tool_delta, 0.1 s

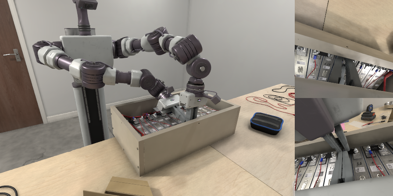R 156 333 553, 50 39 -77, -84 0 -55, 0. L 163 340 539, -7 99 -12, -82 -12 -56, 11. Camera 443, 0 38 93, 100 1 0

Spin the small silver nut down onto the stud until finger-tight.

R500502501500500500500 L500501500499498518489
